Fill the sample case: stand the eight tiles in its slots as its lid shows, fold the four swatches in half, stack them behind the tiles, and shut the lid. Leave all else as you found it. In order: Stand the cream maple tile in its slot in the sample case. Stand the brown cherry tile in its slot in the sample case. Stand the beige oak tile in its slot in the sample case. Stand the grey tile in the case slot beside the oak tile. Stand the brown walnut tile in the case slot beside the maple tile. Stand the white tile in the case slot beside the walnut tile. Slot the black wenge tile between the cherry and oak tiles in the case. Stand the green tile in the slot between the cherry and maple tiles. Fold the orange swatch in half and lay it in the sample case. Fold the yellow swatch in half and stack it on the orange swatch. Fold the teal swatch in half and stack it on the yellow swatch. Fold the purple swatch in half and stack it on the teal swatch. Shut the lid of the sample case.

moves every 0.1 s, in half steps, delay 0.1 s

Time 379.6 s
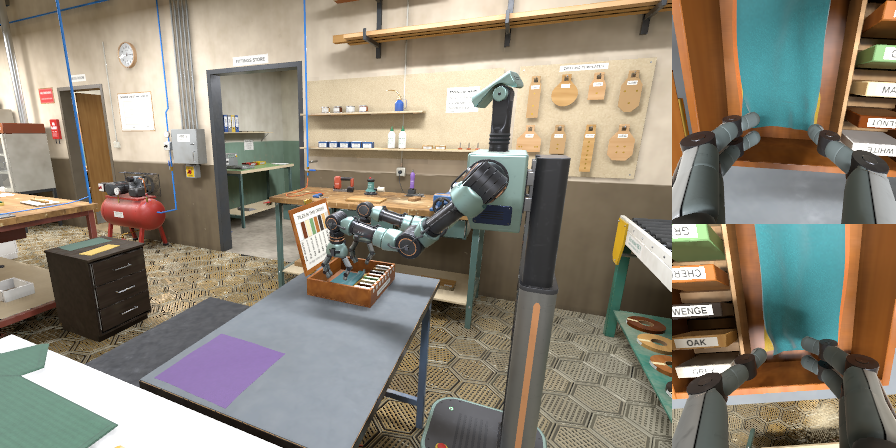C514 R528639653491599492410495543041t500470646i512529647m488529647e606596630 L501639607500599511590505458049t500534646i512467647m488467647e567592557

R475430505504500508500 L481428500504500508500t500492498i500506499m500506499
R471428505503500509500 L481428500503500509500t500499500i500501500m500501500
R471428505505500510500 L481428500505500510500
R471426505505500510500 L481426500505500510500
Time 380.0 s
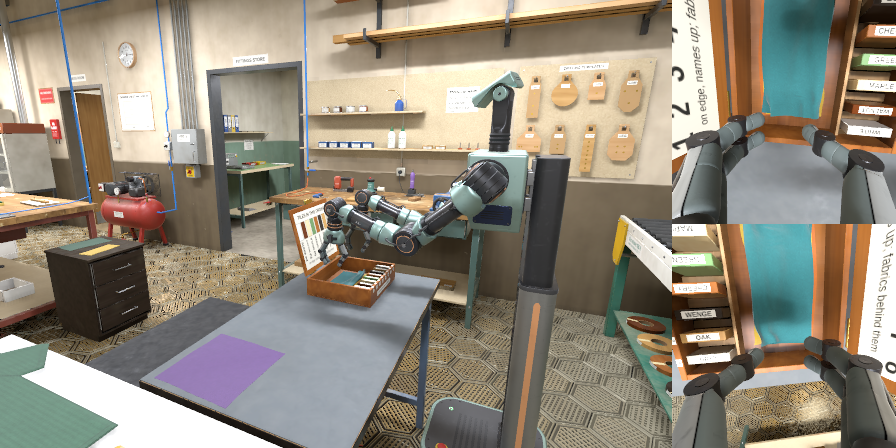C514 R522625654485599495410488543044t500469646i512530647m488530647e601591630 L496625607494599515590512458041t500529645i512471647m488471646e565589558

R471428505505500510500 L482428498503500509500
R471426505505500510500 L479428500503500509500
R473432504504500508500 L481432500503500509500
R484456503503500505500 L490458499503500505500
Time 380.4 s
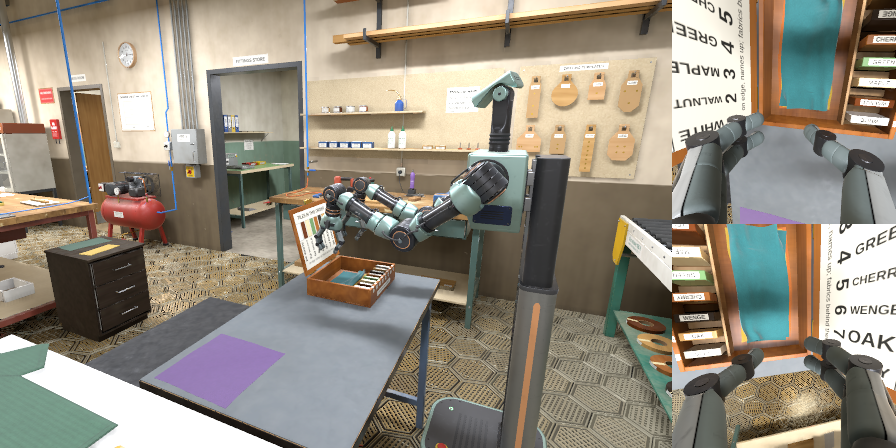C514 R515611656478598499411481542044t500469646i512530647m488530647e596585632 L492611607487598518589519458043t500531646i512470647m488470647e562585560

L498482499
hold
R503498499
hold
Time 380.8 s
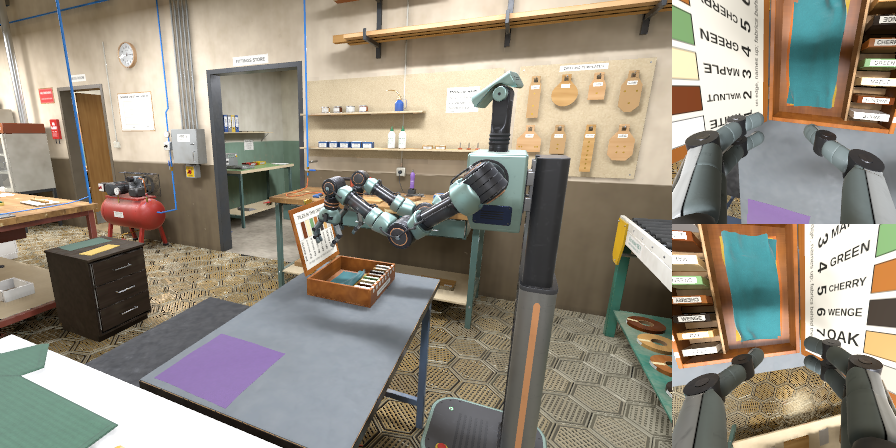C514 R514607656477597500412479542044t500469646i512530647m488530647e595584632 L491607607486597518589521458043t500531646i512470647m488470647e561584560

B501504501
B503511503
B505521505
B507529507
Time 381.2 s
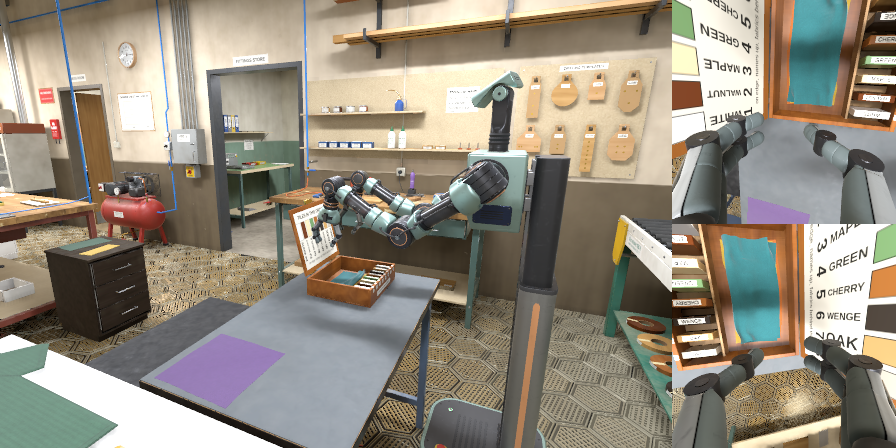C514 R511607653476597499411479541044t500469646i512530647m488530647e592584629 L488607604486597518589521459043t500531646i512470647m488470647e558584556

B508537509
B510544511
B511550513
B513556514
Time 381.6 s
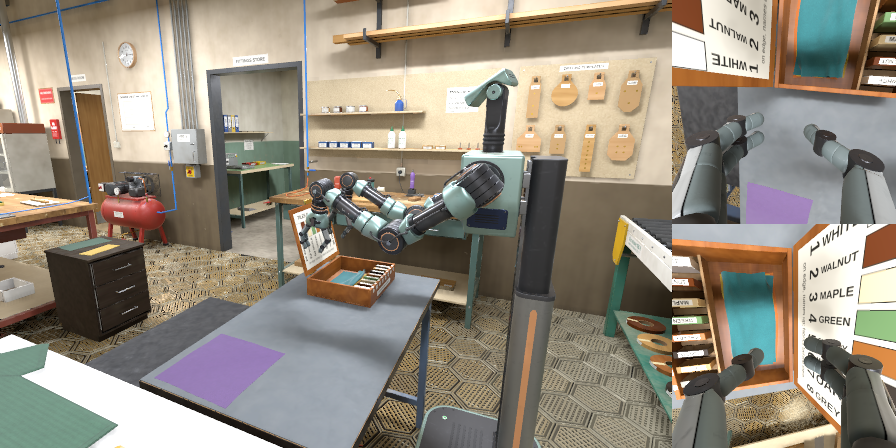C514 R497607634477597499410479538044t500469646i512530647m488530647e579584612 L476607584485597518590521462043t500531646i512470647m488470647e547584539

B514561515
B515567516
B515570518
B516572519
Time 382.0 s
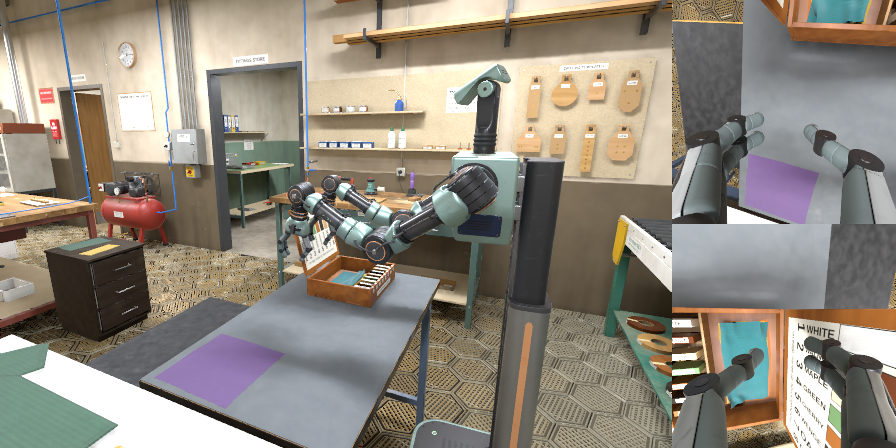C514 R477607606477597497408479534044t500469646i512530647m488530647e561584588 L458607555485597517592520466043t500531646i512470647m488470647e532584513

B516573519
B516573518
B516573518
B516571518
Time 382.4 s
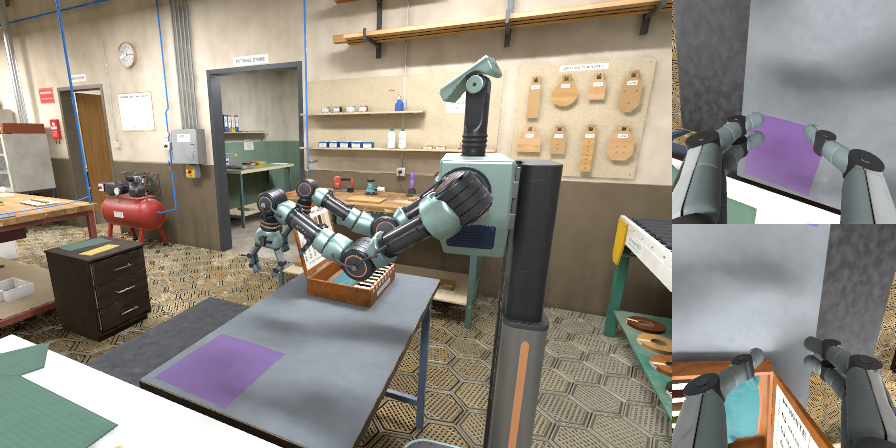C514 R457607572477597496407479530044t500469646i512530647m488530647e541584559 L440607520484597516593521471043t500531646i512470647m488470647e517584482

B515568517
B514563516
B513559515
B512552513
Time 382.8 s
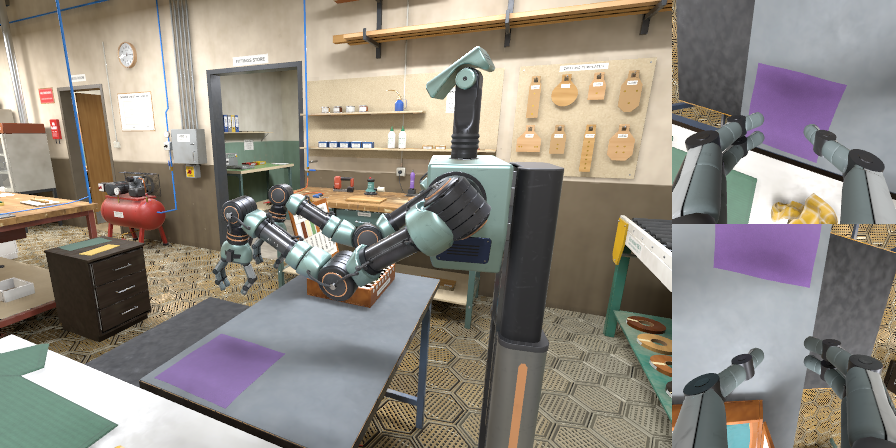C514 R439607540477597496405479525044t500469646i512530647m488530647e524584532 L426607488483597516595520475043t500531646i512470647m488470647e504584454

B511547511
B509539510
B507531508
B506524506
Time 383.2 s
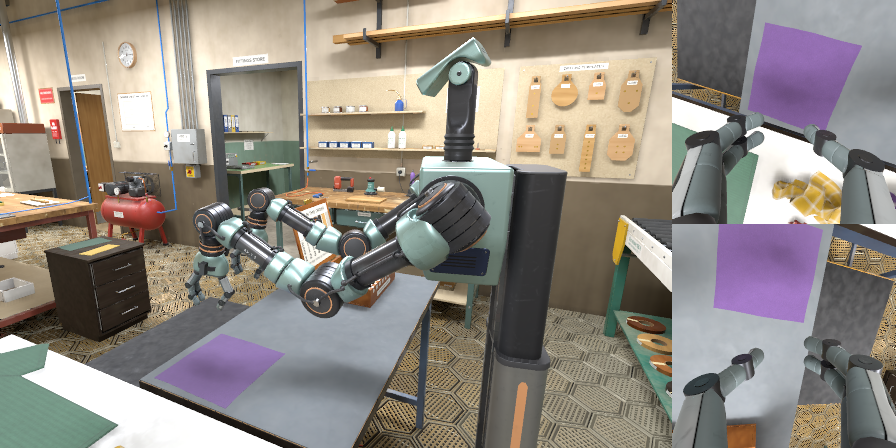C514 R429607520478597495405479522044t500469646i512530647m488530647e515584514 L417607468483597515595520478043t500531646i512470647m488470647e496584436

B504516504
hold
hold
hold
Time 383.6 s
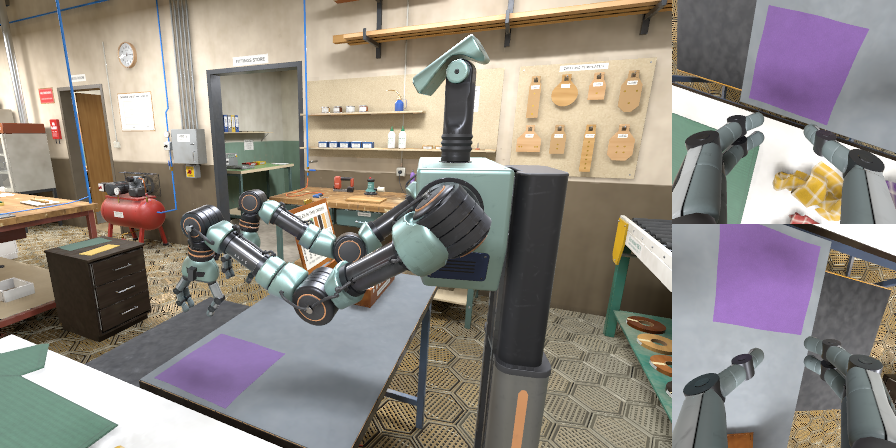C514 R427607515478597495405479522044t500469646i512530647m488530647e512584510 L415607463482597515596520479043t500531646i512470647m488470647e495584432

hold
hold
hold
hold
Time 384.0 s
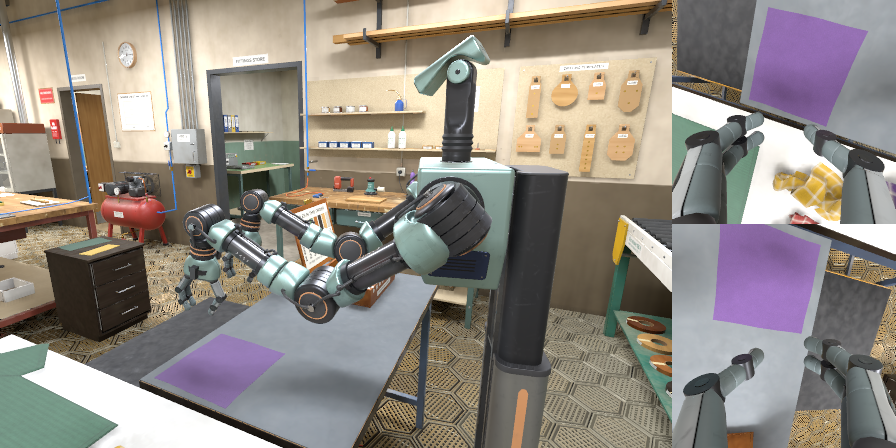C514 R427607516477597495405479522044t500469646i512530647m488530647e512584510 L416607464482597515596521479043t500531646i512470647m488470647e495584432

R503498499 L503498499
hold
hold
R503500499 L503500499
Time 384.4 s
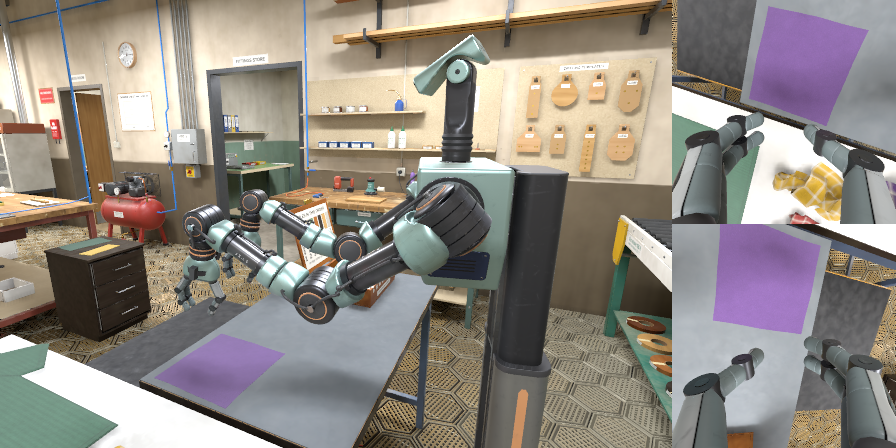C514 R427607516477597495405479522044t500469646i512530647m488530647e512584510 L416607463482597515596521479043t500531646i512470647m488470647e495584432

R503508499e497506503 L503508499e496506499
R503520499e497520503 L503520499e496520499
R502534501e497534503 L502532501e496534499
R502542501e497542503 L502542501e496542499
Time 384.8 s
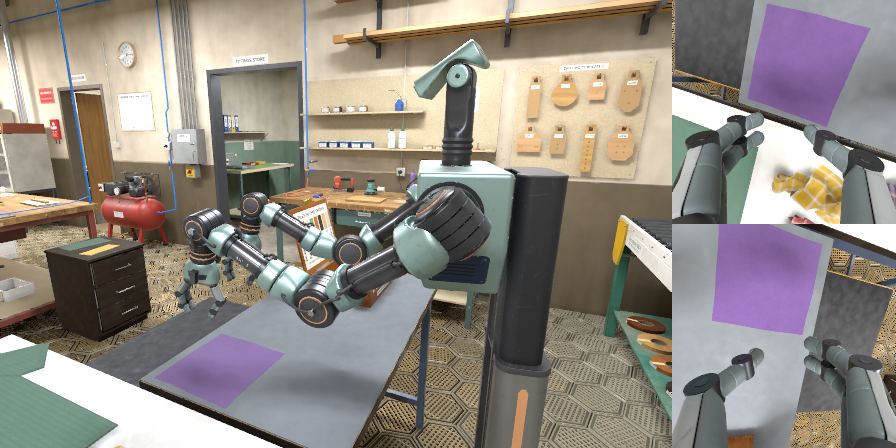C514 R427611516477597495405479522044t500469646i512530647m488530647e512588510 L416611463482597515596521479043t500531646i512470647m488470647e495588432

R502552501e499546502 L502552501e499546497
R503554499e501546503 L503556499e501546498
R503548499e499544502 L503548499e499544497
R504542499e497542503 L503544499e496542499
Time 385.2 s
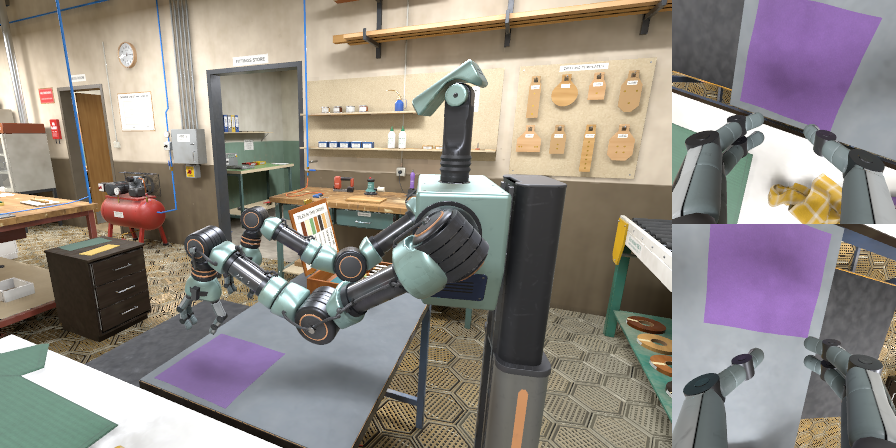C514 R427623516477597495405479522044t500469646i512530647m488530647e513598510 L416623463482597515596520479043t500531646i512470647m488470647e495599432

R502540501e497540503 L502540501e496540499
R502544501e497542503 L502542501e498542499
R502542501e497542501 L503542499e498542499
R503540499e497542501 L503540499e498542499
